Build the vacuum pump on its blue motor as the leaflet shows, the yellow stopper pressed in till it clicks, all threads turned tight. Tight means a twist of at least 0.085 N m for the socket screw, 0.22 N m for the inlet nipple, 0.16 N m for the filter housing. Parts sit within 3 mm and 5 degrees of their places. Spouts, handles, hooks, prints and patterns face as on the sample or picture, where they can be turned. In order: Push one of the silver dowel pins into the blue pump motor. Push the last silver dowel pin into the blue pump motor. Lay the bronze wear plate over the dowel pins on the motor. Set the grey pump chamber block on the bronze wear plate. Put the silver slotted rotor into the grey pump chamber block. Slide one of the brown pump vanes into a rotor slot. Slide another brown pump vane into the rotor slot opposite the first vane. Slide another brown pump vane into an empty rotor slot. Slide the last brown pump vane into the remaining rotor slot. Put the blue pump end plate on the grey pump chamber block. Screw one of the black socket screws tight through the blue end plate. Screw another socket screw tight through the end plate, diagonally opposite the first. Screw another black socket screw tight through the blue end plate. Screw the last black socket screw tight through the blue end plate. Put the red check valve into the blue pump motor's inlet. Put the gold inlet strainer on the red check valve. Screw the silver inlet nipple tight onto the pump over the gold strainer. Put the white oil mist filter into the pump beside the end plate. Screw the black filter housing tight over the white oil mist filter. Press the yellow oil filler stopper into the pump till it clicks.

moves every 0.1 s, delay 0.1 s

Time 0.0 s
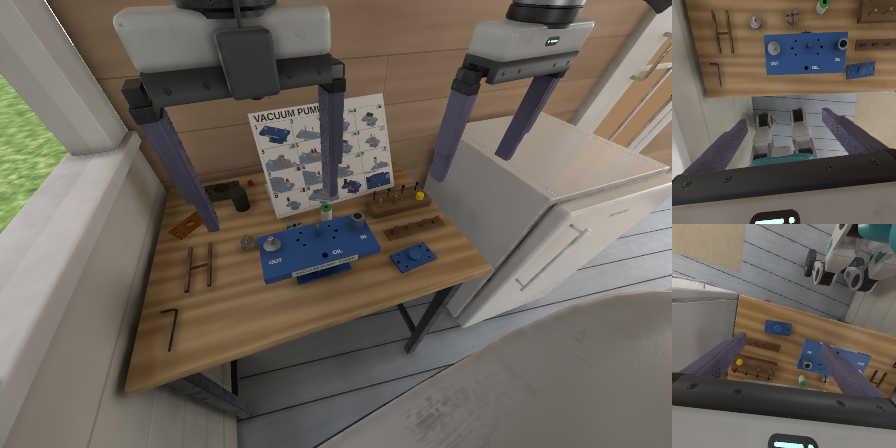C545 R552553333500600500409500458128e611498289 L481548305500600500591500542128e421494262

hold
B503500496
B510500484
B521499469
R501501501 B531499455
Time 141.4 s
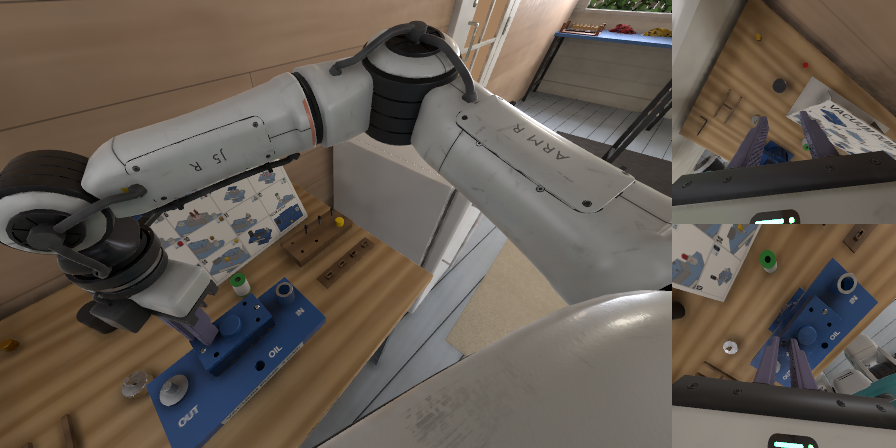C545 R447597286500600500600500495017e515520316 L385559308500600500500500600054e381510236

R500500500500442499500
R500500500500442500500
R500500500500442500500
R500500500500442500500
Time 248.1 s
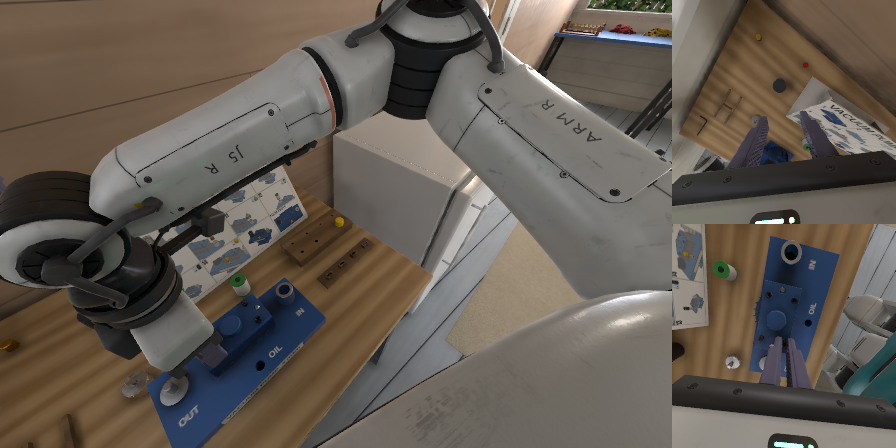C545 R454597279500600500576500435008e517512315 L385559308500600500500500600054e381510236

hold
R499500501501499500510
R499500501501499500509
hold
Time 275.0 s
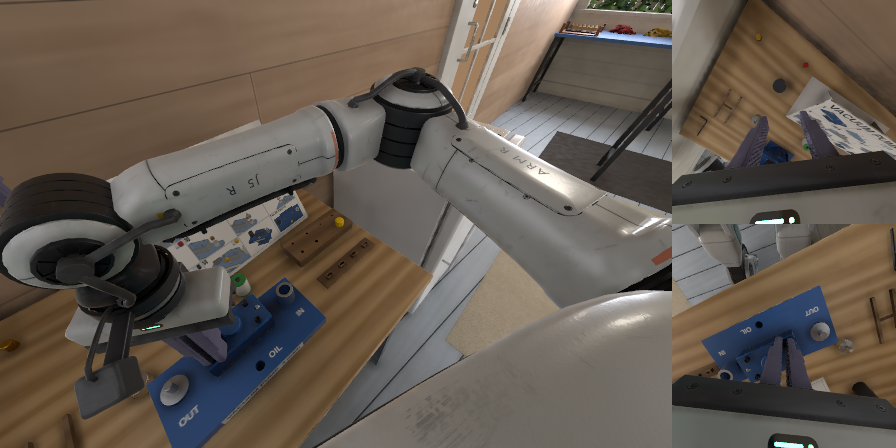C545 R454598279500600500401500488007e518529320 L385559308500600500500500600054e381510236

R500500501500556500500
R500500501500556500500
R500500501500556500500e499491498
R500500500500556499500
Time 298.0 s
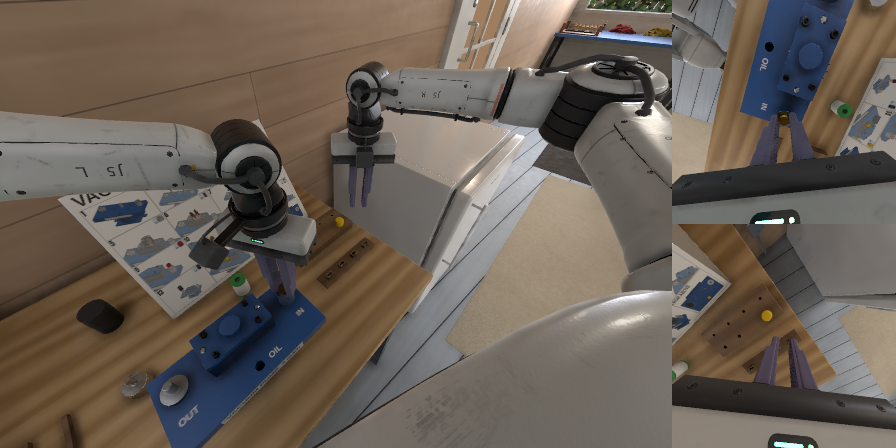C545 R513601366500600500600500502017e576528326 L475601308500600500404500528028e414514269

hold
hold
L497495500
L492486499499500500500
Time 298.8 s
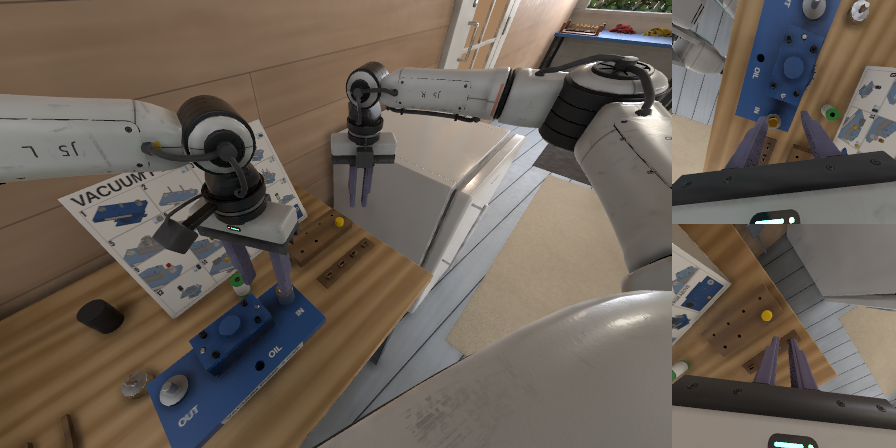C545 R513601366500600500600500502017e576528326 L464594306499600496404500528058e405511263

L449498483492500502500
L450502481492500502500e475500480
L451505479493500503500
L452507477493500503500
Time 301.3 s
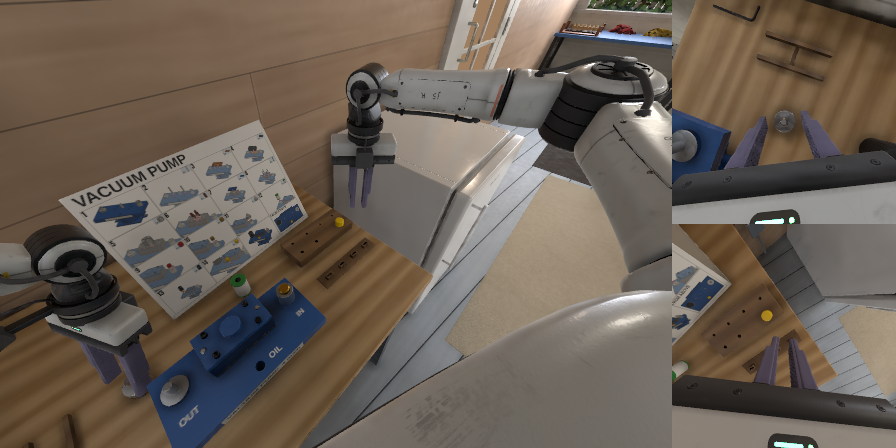C545 R513601366500600500600500502017e576528326 L408626276491594467404500528058e379529241

L500515500
L500508500
hold
L500500500
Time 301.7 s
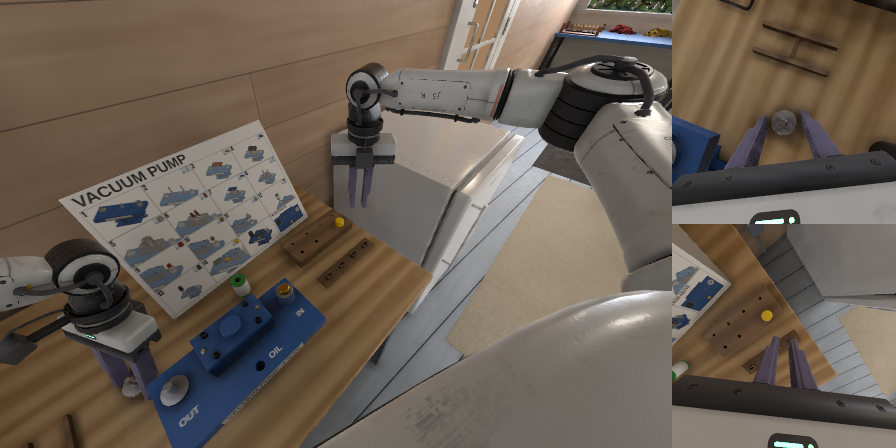C545 R513601366500600500600500502017e576528326 L408631276491594467404500528058e379531242

hold
L500500500500500500460
L500500500500500500460
L500500500500500500460
hold
L500500500500500500460
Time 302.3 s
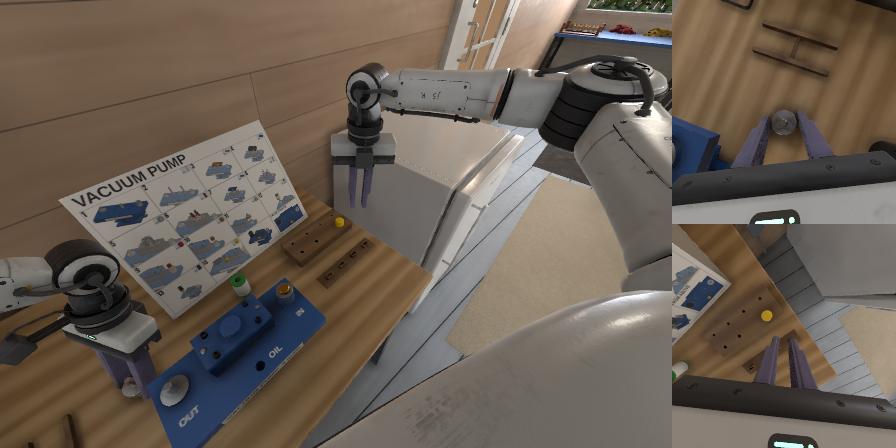C545 R513601366500600500600500502017e576528326 L408631276491594467404500528039e379531242

L500500500500500500490
L500498500500500500490
L501489501500500500490
L502478503500498500500
L506468507500495500500e503482501
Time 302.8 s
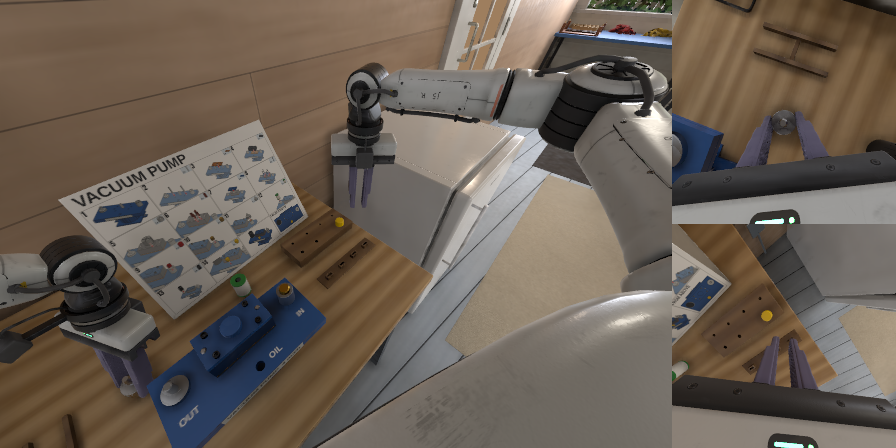C545 R513601366500600500600500502017e576528326 L408627276491594467404500527039e379529241

L512462511500492500500
L519460516500488500500
L525462520499484500500
L531465523499481500500
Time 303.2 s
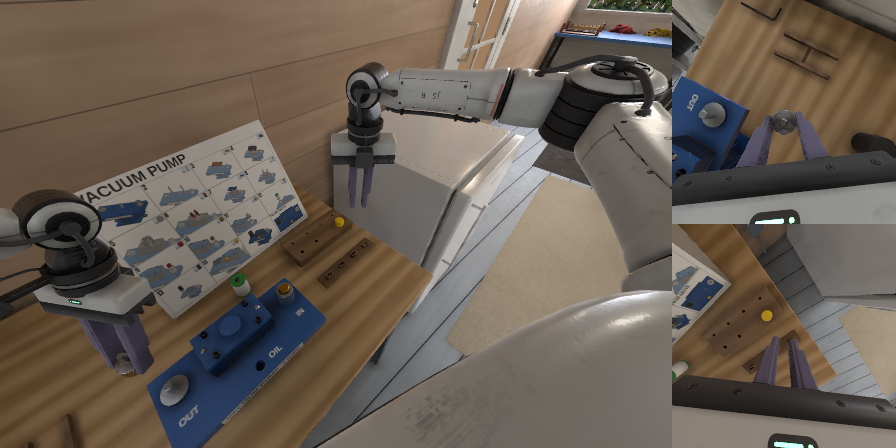C545 R513601366500600500600500502017e576528326 L416610283497594466400500509039e382521245

L535469524500480500500
L538474524500478500500
L540477524500476500500
L542480523500475500500
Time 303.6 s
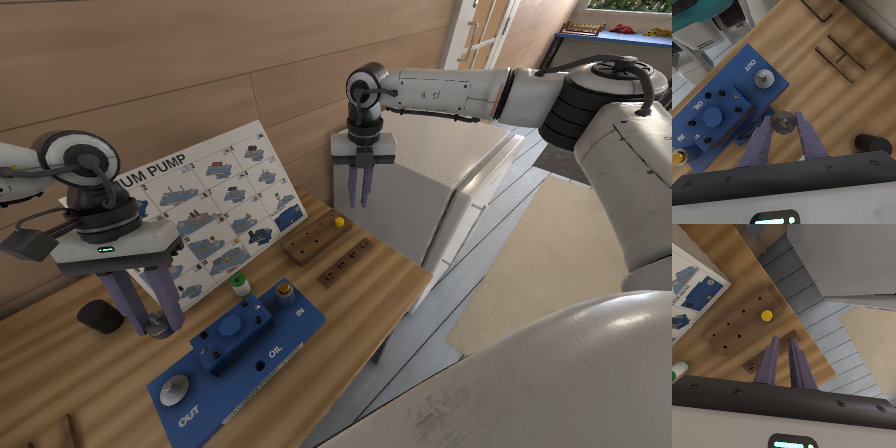C545 R513601366500600500600500502017e576528326 L432598293508594466403500476039e390517253

L544483522501475500500e519489515
L547486521501475500500
L548488519500474500500
L549493517500473500500
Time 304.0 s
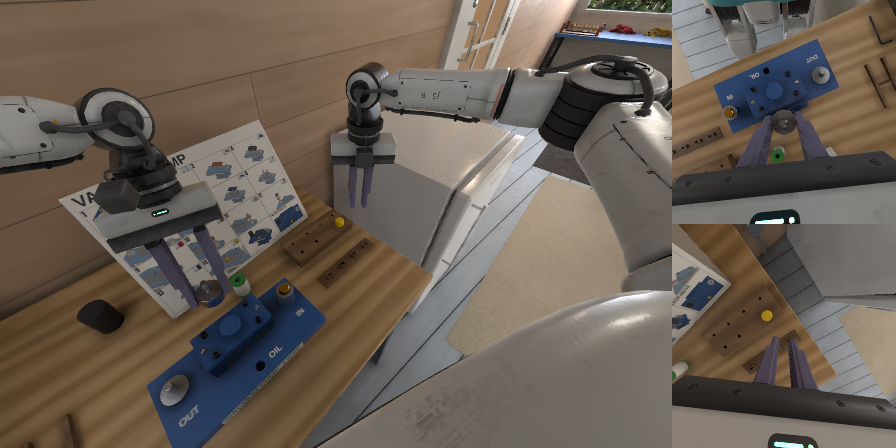C545 R513601366500600500600500502017e576528326 L452591302519594472419499442039e399513259

L549497515501474500500
L544502511501477499500
L537507507500481499500
L524511504500488499500
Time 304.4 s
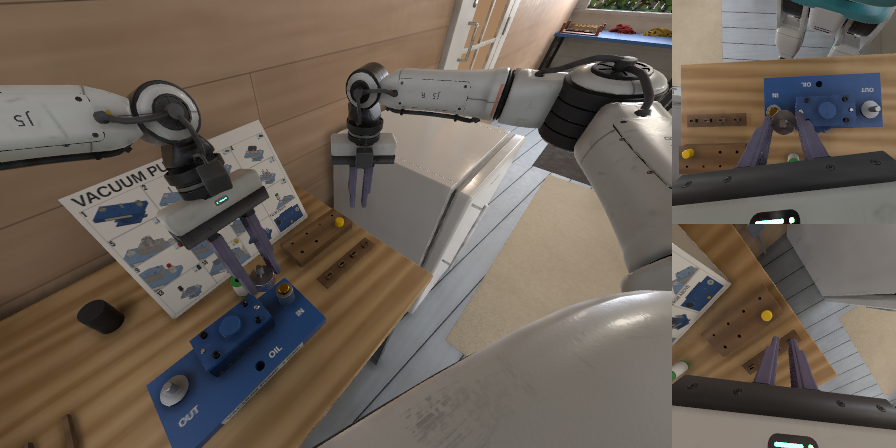C545 R513601366500600500600500502017e576528326 L472592307528594481443500418039e406512264

L513512502500494500500
L505508501500497500500
hold
hold
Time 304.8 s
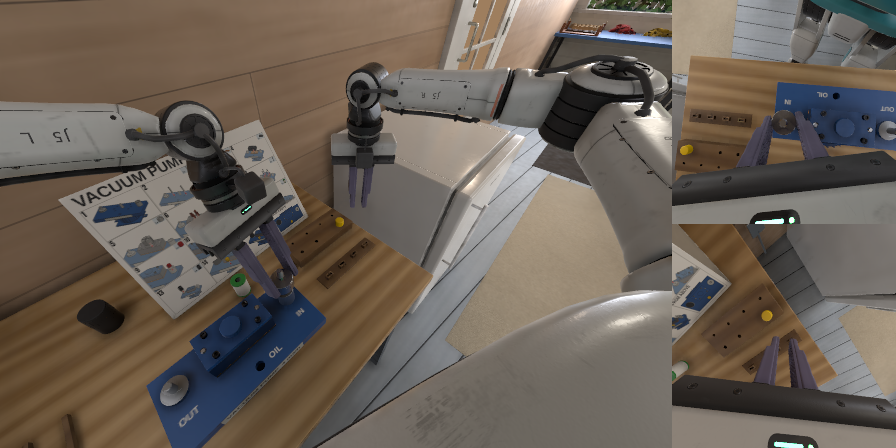C545 R513601366500600500600500502017e576528326 L475596307529594482449500414039e407513265

hold
L499501500
L499503500
L499504500
L500504500
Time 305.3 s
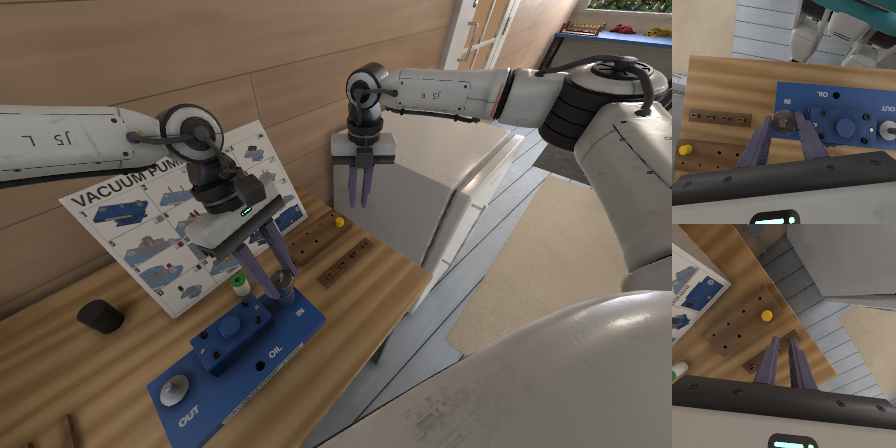C545 R513601366500600500600500502017e576528326 L475597307529594482448500414039e407514265

L500505500
L500505500
L500504500
L500504500
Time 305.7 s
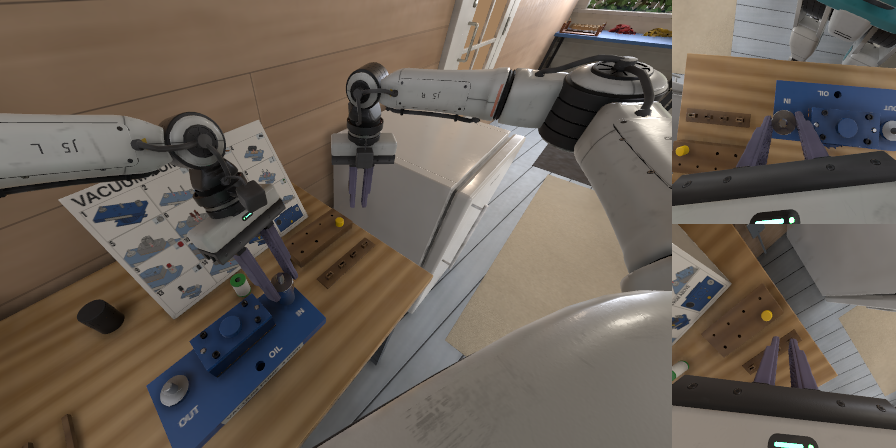C545 R513601366500600500600500502017e576528326 L475599307529594482448500414039e407515266

L500505500
L500505500
L500500500
hold
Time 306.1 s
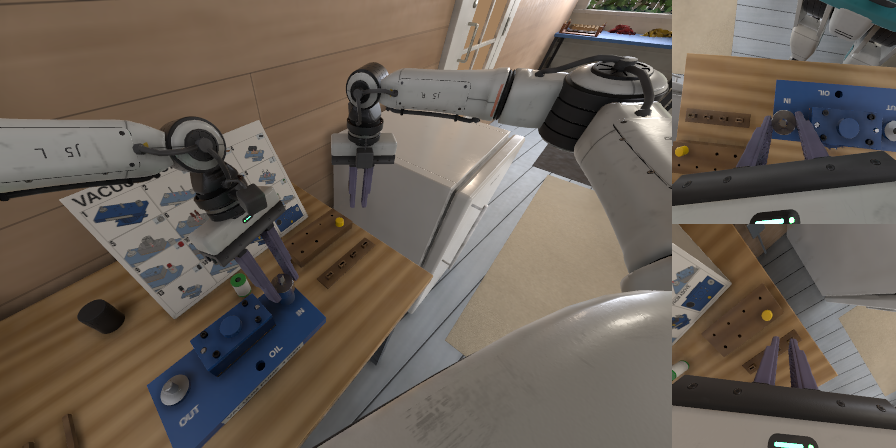C545 R513601366500600500600500502017e576528326 L475599307530594482448500414039e407515266

hold
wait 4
L500502500
L500503500
L500505500
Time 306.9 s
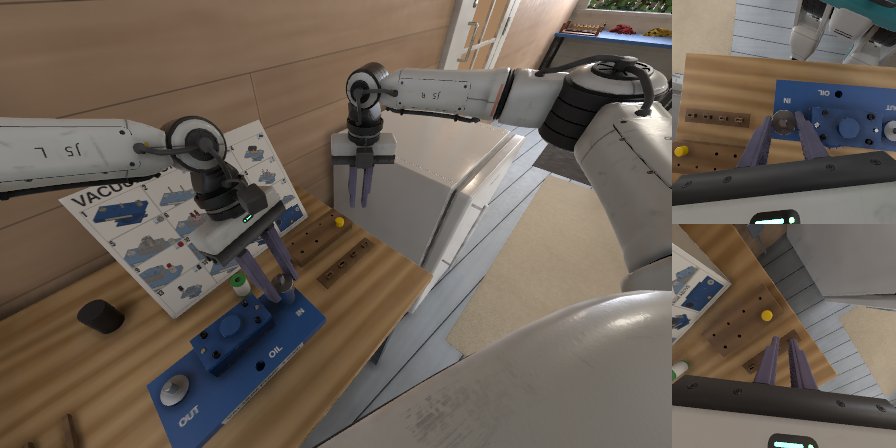C545 R513601366500600500600500502017e576528326 L475599307529594482448500414039e407515266

L500507500
L500500500500500500500
hold
hold
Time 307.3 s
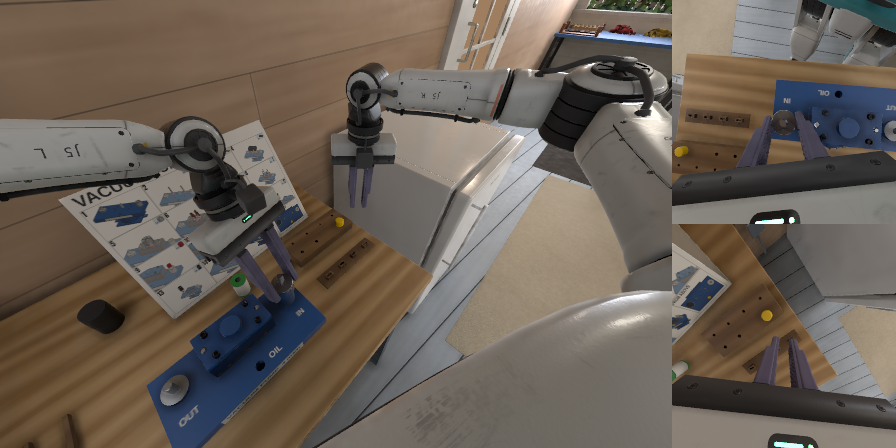C545 R513601366500600500600500502017e576528326 L475599307530594482448500414039e407515266

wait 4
L500501500
L500503500
L500504500
L500506500
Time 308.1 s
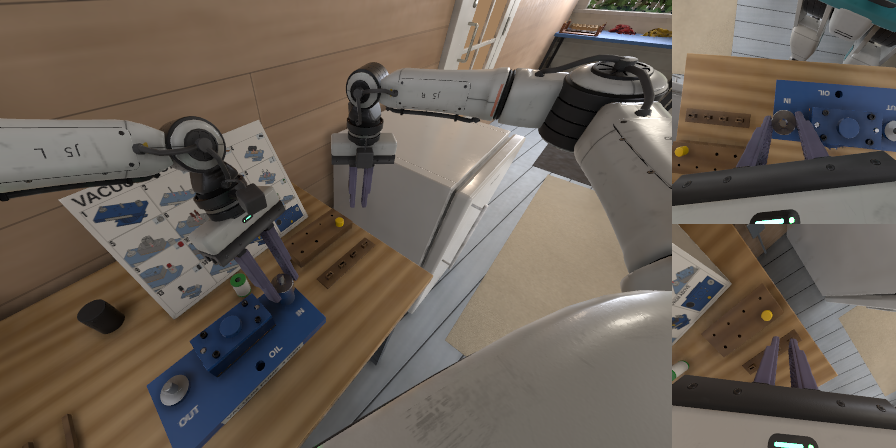C545 R513601366500600500600500502017e576528326 L475599307530594482448500414039e407515266

L501508500
L501509500
L500500500
hold
hold
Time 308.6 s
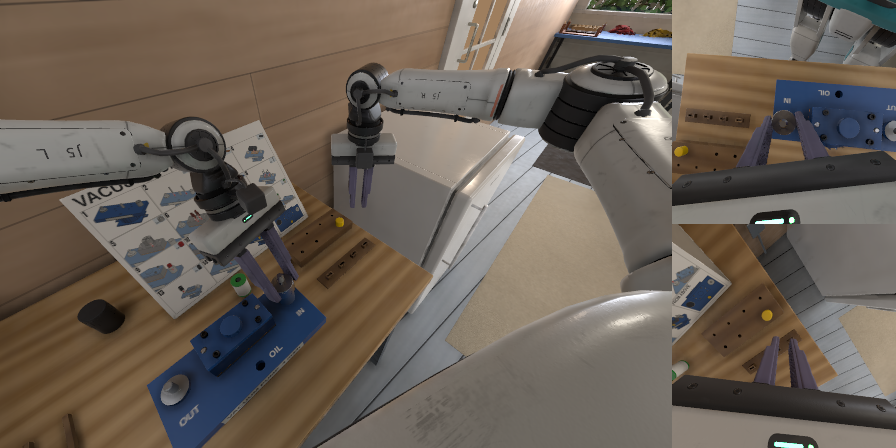C545 R513601366500600500600500502017e576528326 L475599307530594482448500414039e407515265

hold
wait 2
L500500500
L500502500
L500503500
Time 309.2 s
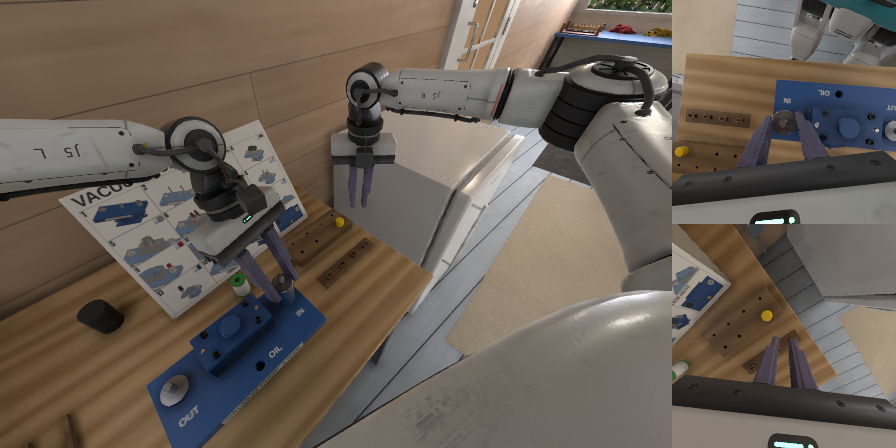C545 R513601366500600500600500502017e576528326 L475599307530594482448500414039e407515266

L500504500
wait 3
L500504501
hold
L501503500
L501503499
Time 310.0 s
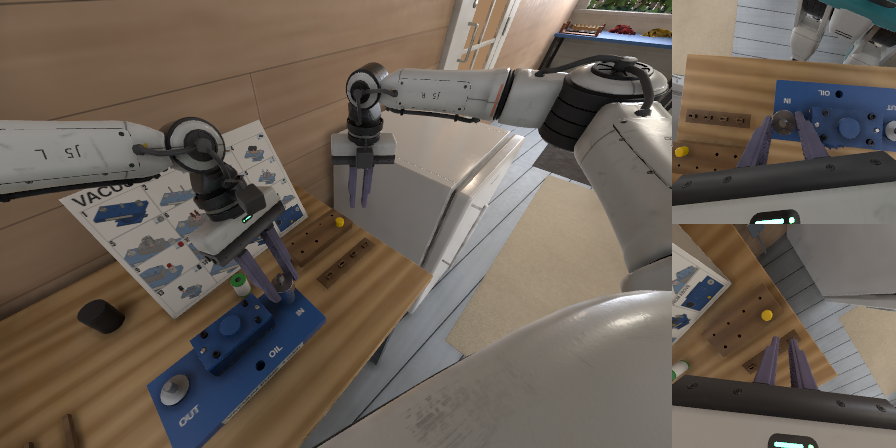C545 R513601366500600500600500502017e576528326 L475599308530594482448500414039e407516266

hold
L500504499
hold
L499503499
hold
L498504500
hold
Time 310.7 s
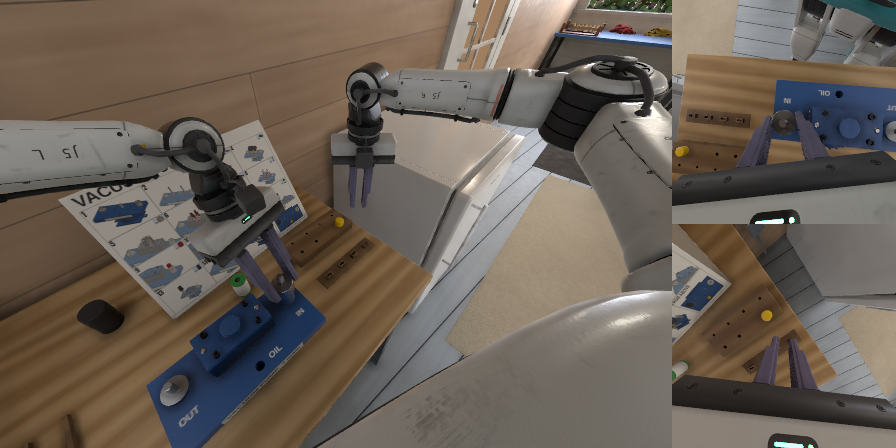C545 R513601366500600500600500502017e576528326 L475599307530594483449501414039e406515265

L499504501
hold
L499503502
hold
L501504502
hold
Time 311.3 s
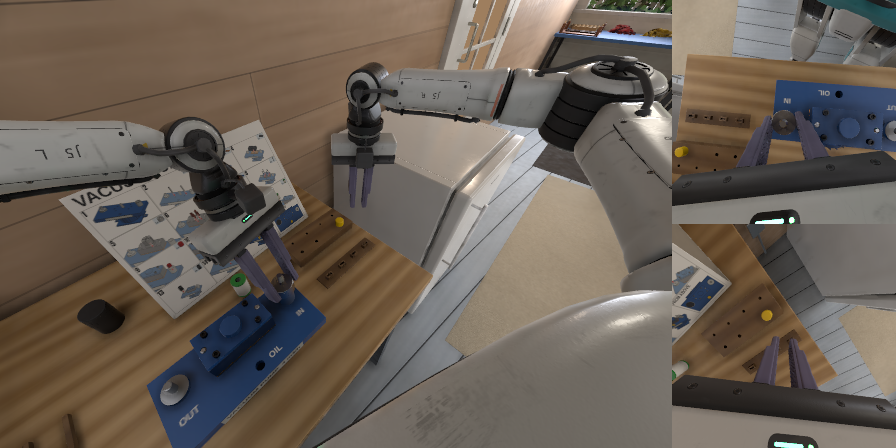C545 R513601366500600500600500502017e576528326 L475600308530594482448500414039e407516266

hold
L502503501
L503503501
L503503500
L503503499
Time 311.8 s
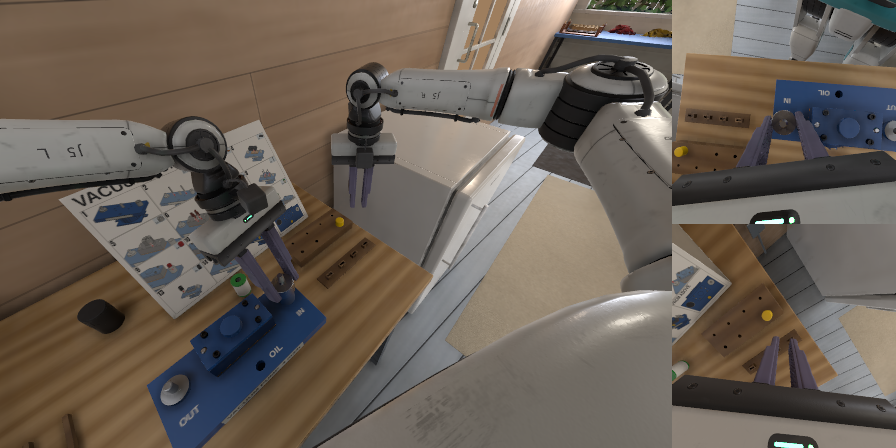C545 R513601366500600500600500502017e576528326 L475600307530594482448500414039e407515266

L502503499
L502501500
L501501501500500500500
L501503500
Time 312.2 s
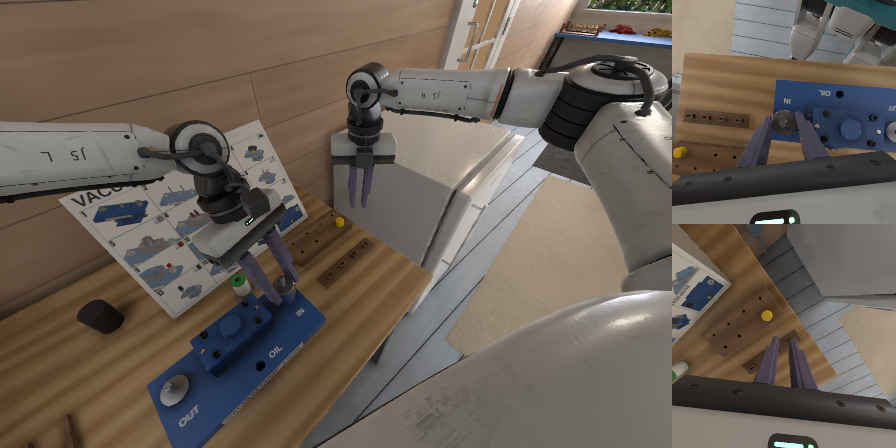C545 R513601366500600500600500502017e576528326 L475601307529594482448500414039e407516266

L500504500500500500500
L500506501
L500507500500500501500
hold
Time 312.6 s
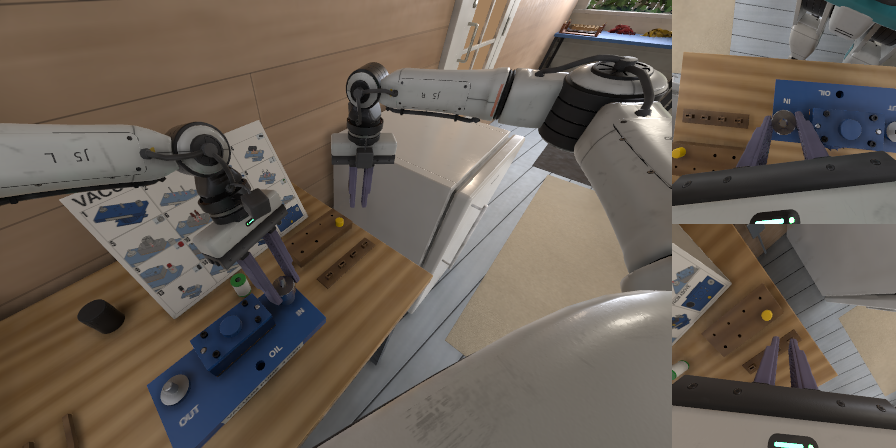C545 R513601366500600500600500502017e576528326 L475601307528594482448499414039e408516267

L499507500
L499507499499500501500
hold
L499506499499500500500
hold
L500500501500500500500
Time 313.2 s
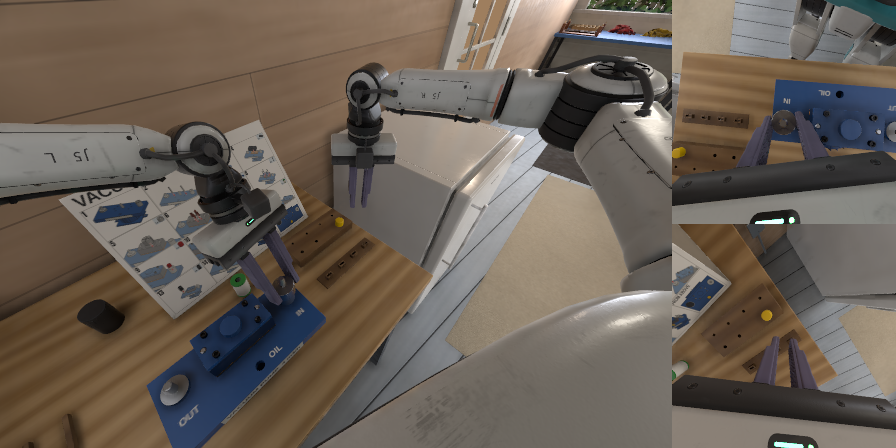C545 R513601366500600500600500502017e576528326 L475601307529594482448499414039e407516266

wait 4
L500501501
L500503501
hold
L500504501
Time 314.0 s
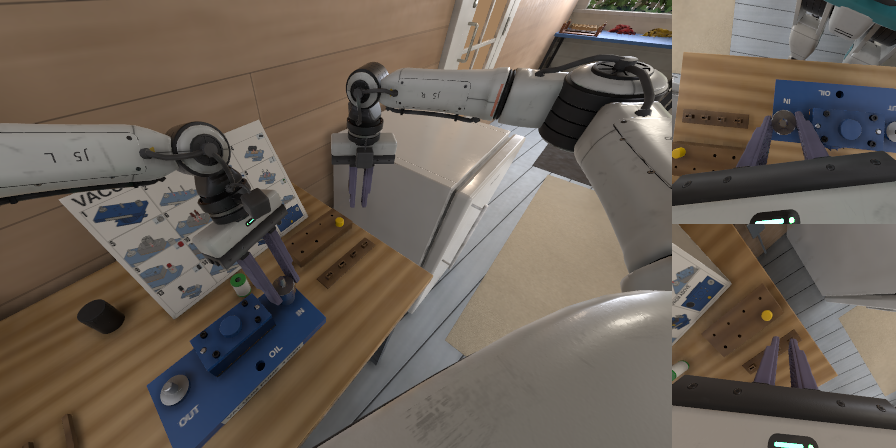C545 R513601366500600500600500502017e576528326 L475601307529594482448499414039e407516266

hold
hold
L500500501
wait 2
R500500500
L500500500
hold
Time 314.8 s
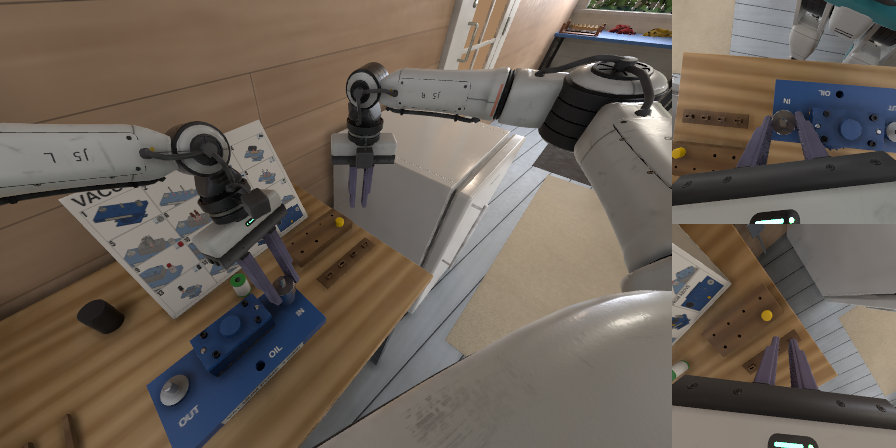C545 R513601366500600500600500502017e576528326 L475601307529594482448499414039e407516266

hold
hold
L500500500500500500510
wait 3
L500500500501500501500
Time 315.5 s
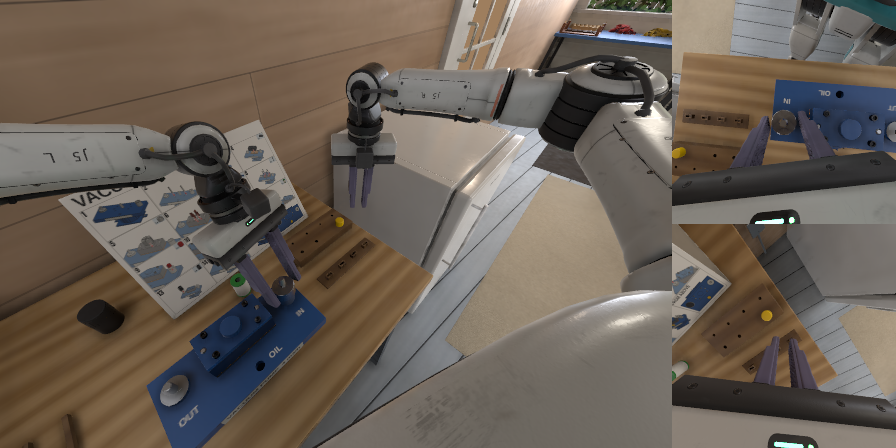C545 R513601366500600500600500502017e576528326 L475601307529594482448499414049e407516266

L499500501504500506500
L499500501507500511500
L499501501509500515500
L498502501510500516500
